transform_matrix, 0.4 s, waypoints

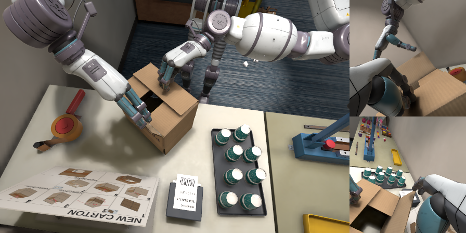R 810 -110 324, -11 5 -99, 41 91 1, 119, tips 21 -36 139, 30 151 140, 6 151 140. L 653 -44 239, 48 -23 -85, -77 36 -53, 0, tips 20 -59 148, 34 -61 153, 5 -63 153. Base. Camera 1032 104 784, -44 -12 -89, -33 95 3
right matrix: -0.905 0.412 -0.105 0.810 0.408 0.911 0.054 -0.110 0.118 0.006 -0.993 0.324; gripper: 0.119; thumb: 0.021 -0.036 0.139; index: 0.030 0.151 0.140; middle: 0.006 0.151 0.140
left matrix: -0.426 -0.767 0.481 0.653 -0.905 0.360 -0.227 -0.044 0.001 -0.532 -0.847 0.239; gripper: 0.000; thumb: 0.020 -0.059 0.148; index: 0.034 -0.061 0.153; middle: 0.005 -0.063 0.153
base: 0.000 0.000 0.000

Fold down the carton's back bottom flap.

right matrix: -0.903 0.414 -0.112 0.827 0.410 0.910 0.051 -0.115 0.123 0.000 -0.992 0.269; thumb: 0.021 -0.035 0.139
left matrix: -0.425 -0.775 0.468 0.655 -0.905 0.363 -0.222 -0.043 0.002 -0.518 -0.855 0.236; thumb: 0.024 -0.078 0.141; index: 0.030 -0.048 0.147; middle: 0.005 -0.057 0.149
